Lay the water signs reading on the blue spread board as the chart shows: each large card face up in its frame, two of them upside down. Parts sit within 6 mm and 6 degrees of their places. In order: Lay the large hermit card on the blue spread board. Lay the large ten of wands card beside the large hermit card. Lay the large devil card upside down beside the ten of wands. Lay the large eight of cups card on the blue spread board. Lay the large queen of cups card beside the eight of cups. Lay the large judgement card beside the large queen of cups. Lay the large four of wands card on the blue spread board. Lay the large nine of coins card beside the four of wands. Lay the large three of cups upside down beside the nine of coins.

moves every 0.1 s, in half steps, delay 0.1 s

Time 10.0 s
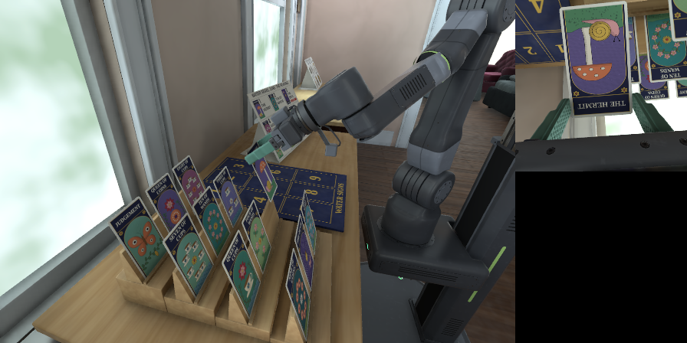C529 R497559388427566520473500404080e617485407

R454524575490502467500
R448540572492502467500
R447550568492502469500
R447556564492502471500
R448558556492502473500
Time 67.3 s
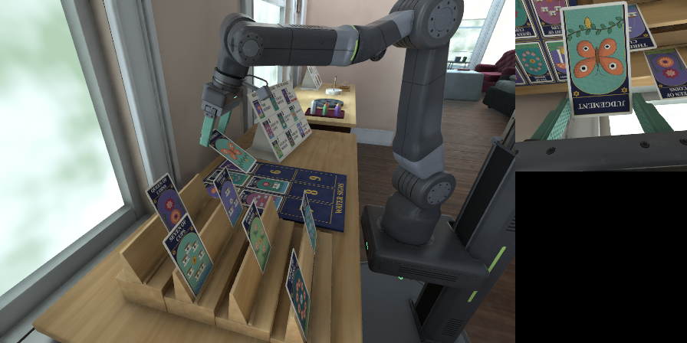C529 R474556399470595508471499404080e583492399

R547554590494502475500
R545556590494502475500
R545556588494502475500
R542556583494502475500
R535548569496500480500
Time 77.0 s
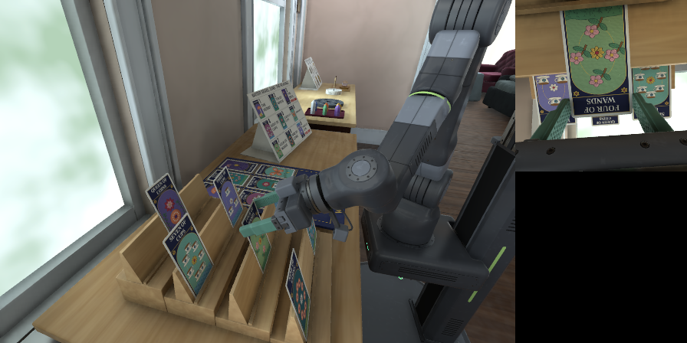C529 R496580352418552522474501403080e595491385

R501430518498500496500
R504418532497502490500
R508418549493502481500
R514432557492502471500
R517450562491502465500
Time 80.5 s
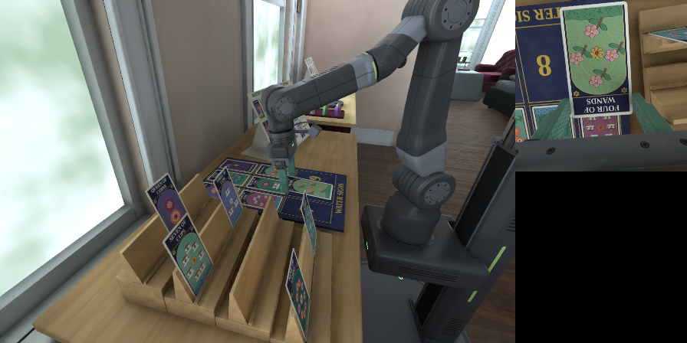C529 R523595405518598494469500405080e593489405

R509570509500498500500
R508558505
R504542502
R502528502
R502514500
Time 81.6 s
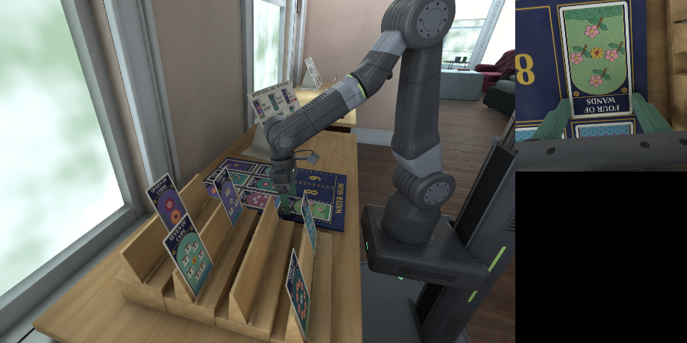C529 R525613407519598494470500405080e582492403

hold
hold
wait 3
R500478496
R499456492500500502500
R494434477502500506500
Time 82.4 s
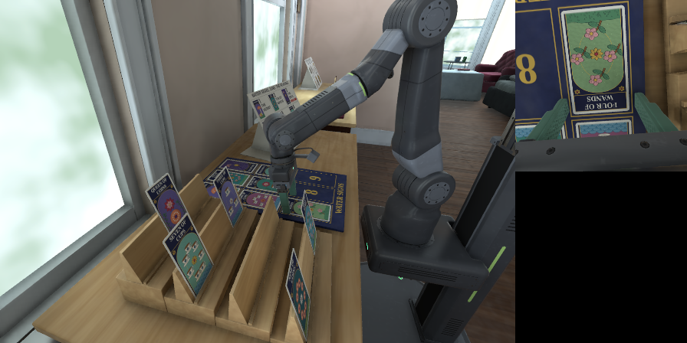C529 R525609406519598494470500405087e583492404

R491420463503500510500
R486416445505500518500
R483422431506498527500
R484432423510498531500
R486444421509498535500
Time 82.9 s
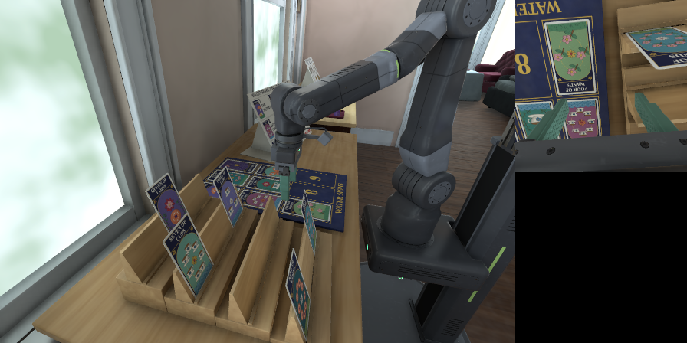C529 R521589392502600499470500405087e599488403

R488452415509498537500
R491456411509498537500
R493464407509498535500
R493470407507500535500
R497476406507498537500
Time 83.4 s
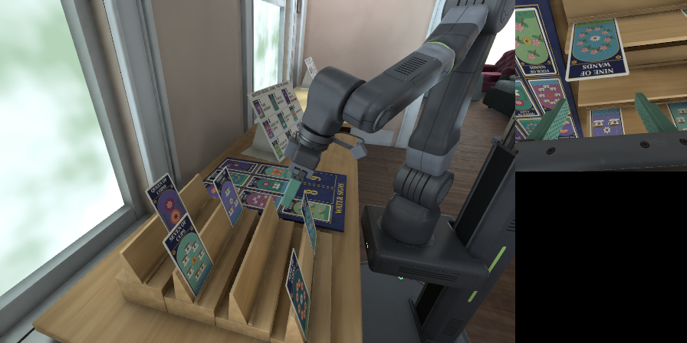C529 R518577368469595509472500404087e611486402

R499480404509498537500
R503486404509498537500
R505492406509498537500
R507498412509498537500
R506502416509498537500
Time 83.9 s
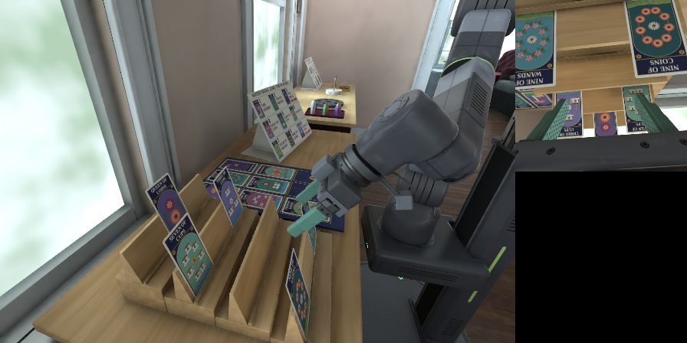C529 R518573342439577517473500404087e610487394

R508508418509498537500
R510514423509498535500
R509520438506498527500
R505520460503498516500
R501512482
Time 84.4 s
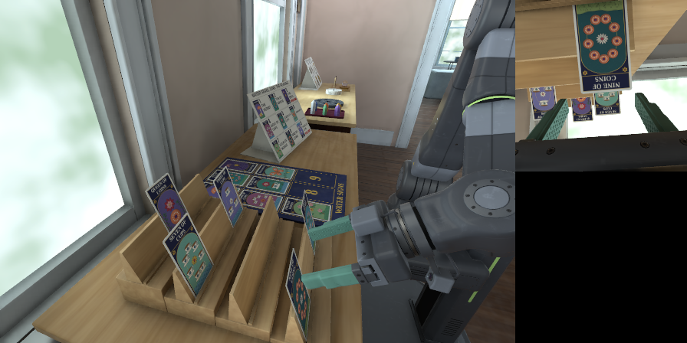C529 R521576321419554522474500403087e605492375

R500504496500500502500
hold
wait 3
R500500504
R498498504
R498498504
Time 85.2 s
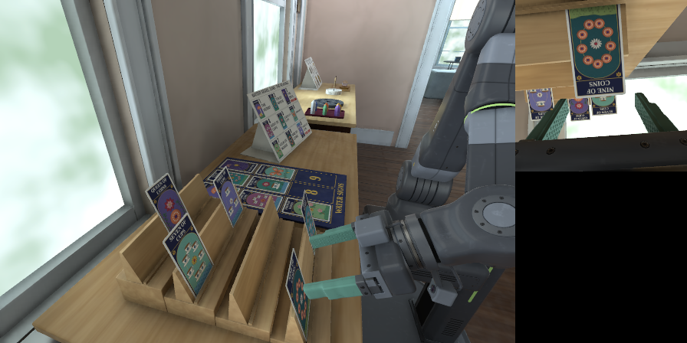C529 R521577320418553522474500403087e604493372

hold
hold
R492510505
R481522509502500500500
R475528508
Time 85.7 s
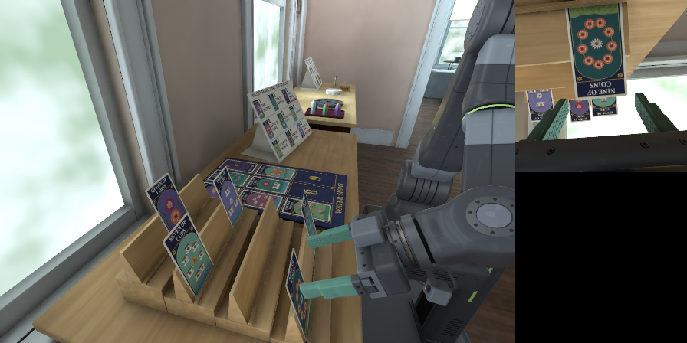C529 R519579321418553522474500403087e603493371

R477528506
R483520507
R490512505
R494506504
hold
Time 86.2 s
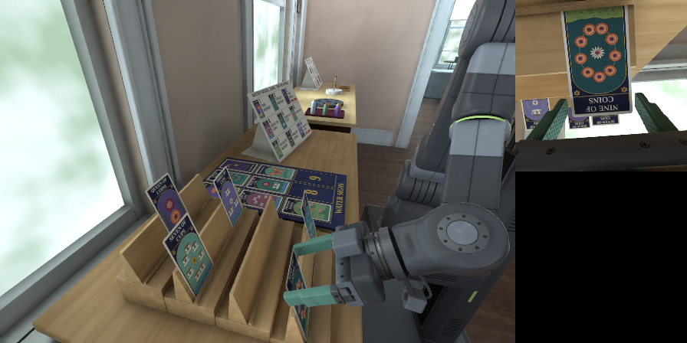C529 R514585322418553522474501403087e599496368

hold
R502498502500500500497
hold
hold
R500500502500500500497
hold
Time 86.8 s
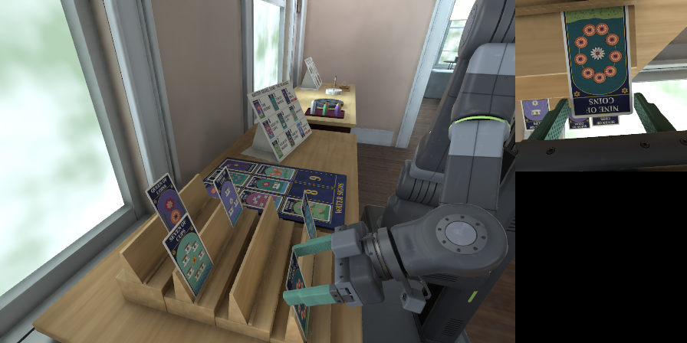C529 R514585322418553522474501403084e599496368

R500498502500500500497
R500498502
R500498502500500500497
hold
hold
R500480506
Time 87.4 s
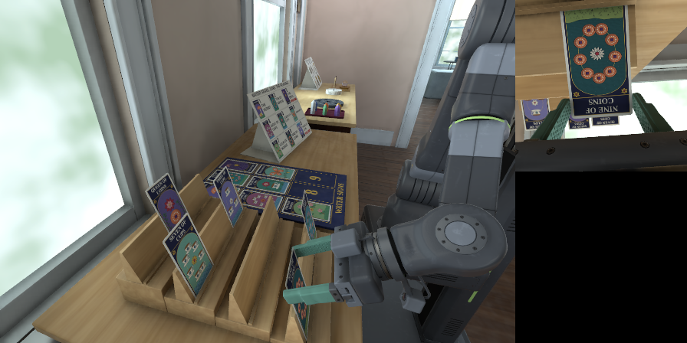C529 R514585322418553522474501403080e599496368

R501458514
R505440535496500496500
R512432557495500490500
R518442580494502479500
R521458592492502471500
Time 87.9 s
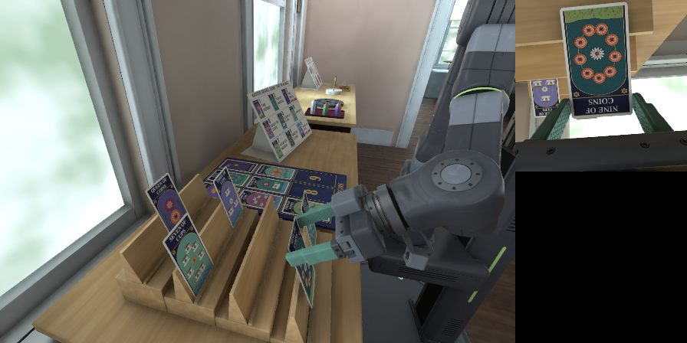C529 R516572331421558521474500403080e604491380

R521474598490502467500
R522486600491502465500
R522496602491502463500
R524502604491504463500
R522508604491504465500
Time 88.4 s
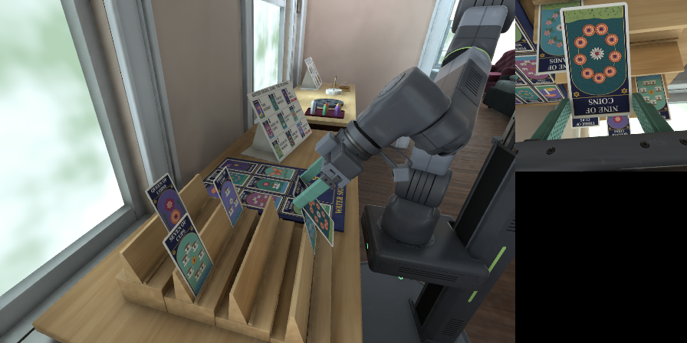C529 R522567358444581515473499404080e617485404

R522514606491502465500
R520522606491502465500
R518528606491504465500
R516534602493504465500
R517536598492502467500
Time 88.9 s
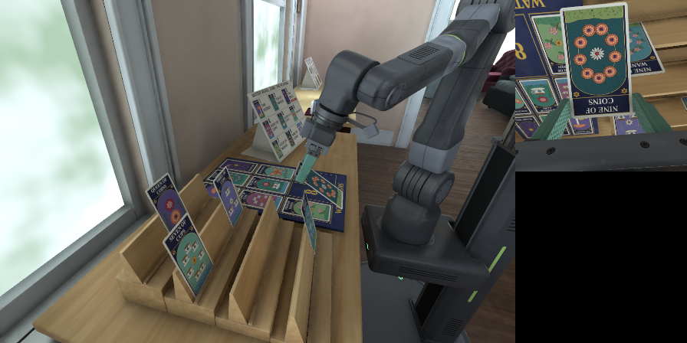C529 R528572386473596506471498404080e625485412

R512532581492502471500
R507528563496502478500
R503518534499502486500
R503506512
hold
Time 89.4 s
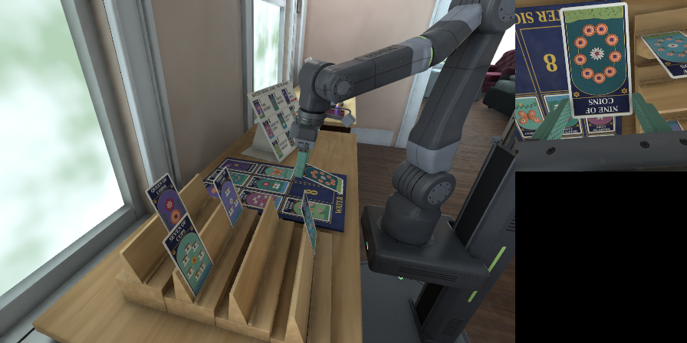C529 R530579402492600501470499405080e620485409

hold
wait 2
R500500500
R500500498
hold
R500500500
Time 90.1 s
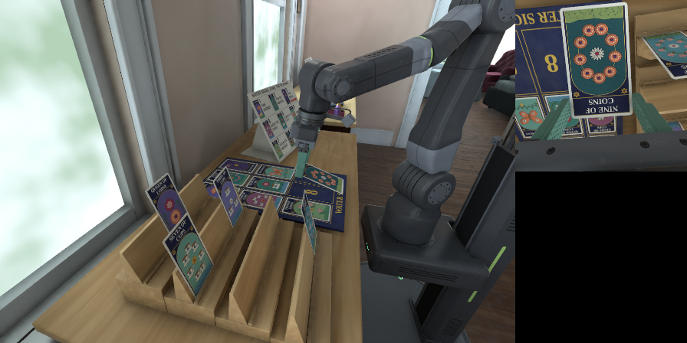C529 R530579402492600502469499405080e620485409

hold
hold
R502510520498500494500
R505522540495500486500
R506538559494500477500
R509550571494500473500
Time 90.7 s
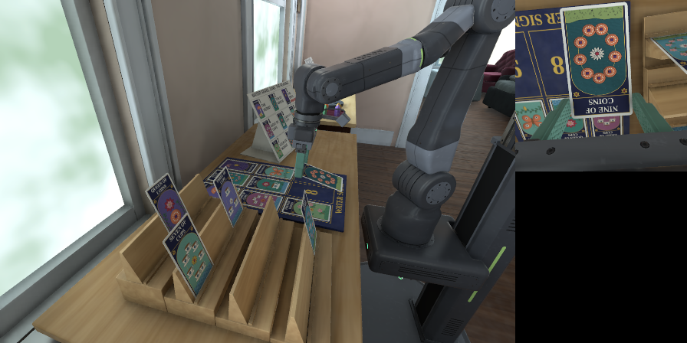C529 R531583408499600499469499405080e617485408

R508560573494500475500
R507564569494500479500
R505570561497500486500
R504572548
R504566532500500498500
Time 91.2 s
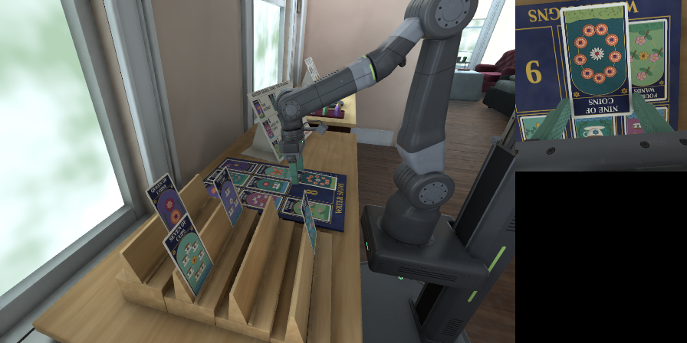C529 R533600426518598494469499405080e596488410

R502556520
R501542510502500500500
R504528504
R502512500
R500502500
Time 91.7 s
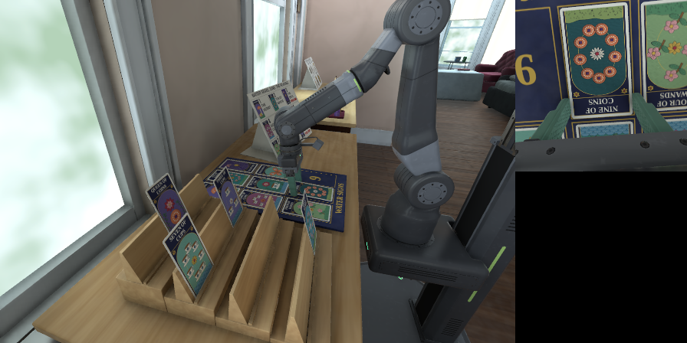C529 R533613430519598494469500405080e586491412

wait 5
R502498500
hold
hold
hold
R502500500500500500507
hold
hold
hold
hold
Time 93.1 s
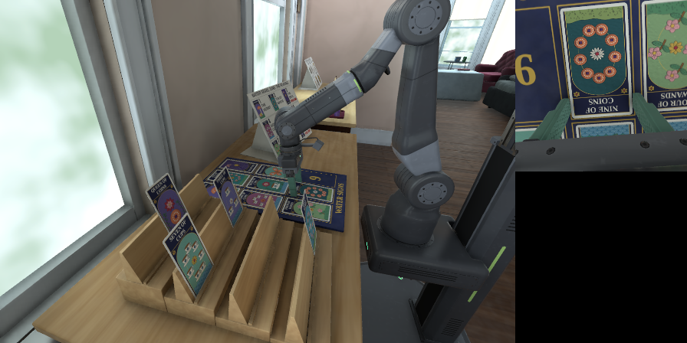C529 R533613430518598494469500405087e586491412

hold
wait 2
R496480494500498502500
R491460489500492504500
R478446478499470512500
R466444467499448518500
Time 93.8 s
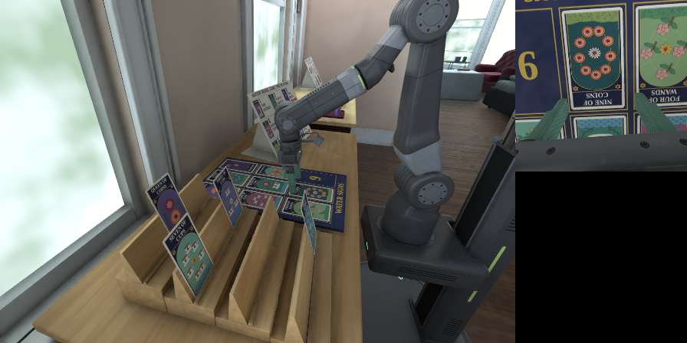C529 R531607428516599495475499403087e589490411

R465448461500436524500
R465454461502430526500
R467460463504428524500
R465464463508428523500
R463464463512428523500
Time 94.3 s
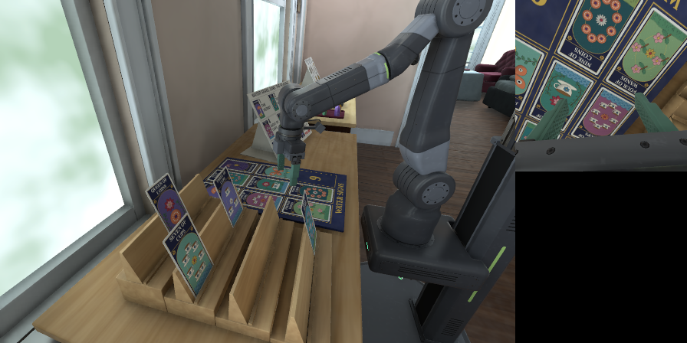C529 R521594418495600501537503407087e601487408

R463464461516428523500
R463464461518428521500
R463464459521430520500
R461466459525432520500
R461468457529432520500
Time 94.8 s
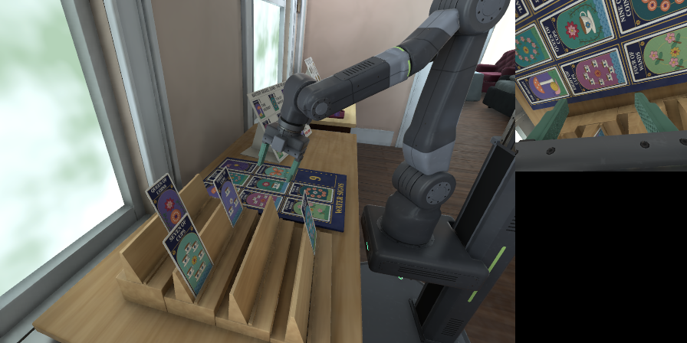C529 R511584407473596508584528453087e608486406

R461468457533432519500
R461468459535434517500
R463470459537436517500
R465472459541438515500
R467472461543440515500
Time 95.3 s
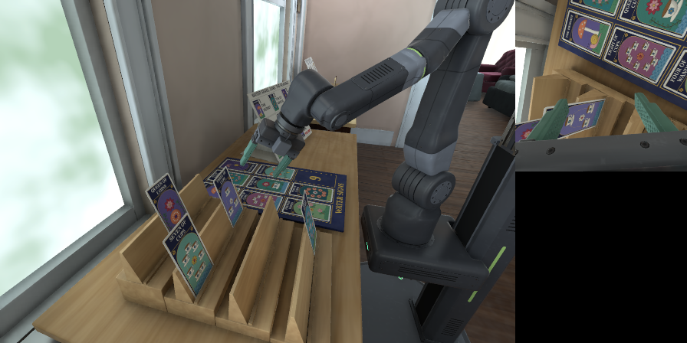C529 R500576395451586514586546523087e610486405

R465474463545442513500
R467478465549442514500
R468480467551444512500
R470480468553448510500
R470482468553452510500
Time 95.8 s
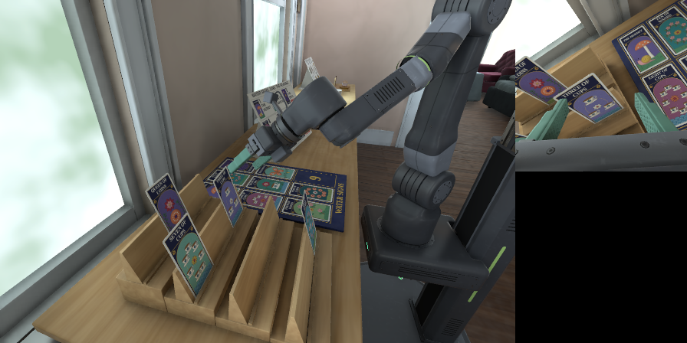C529 R491570385433571519552528581087e607486402

R472490472546458508500
R476498478536470505500
R487500489520484504500
R496500498
hold
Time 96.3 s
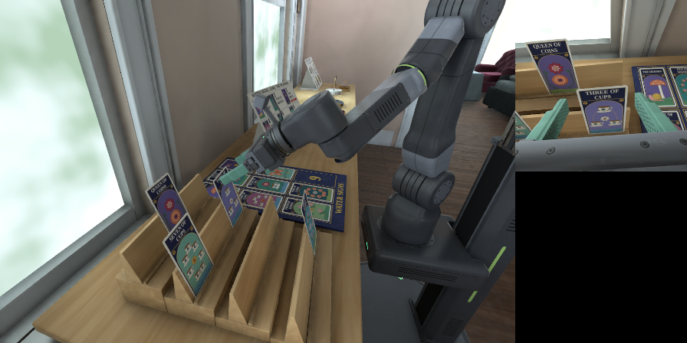C529 R485568379424561521526499597087e601487399

hold
R502498502500500500500
hold
R496506502
R488518505
R479526508
R477528510
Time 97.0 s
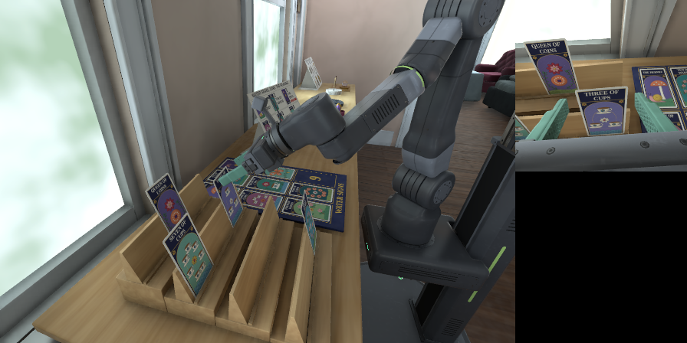C529 R483570380424561521526500597087e600488398

R481524509
R488518505
R494508504
R498502504
hold
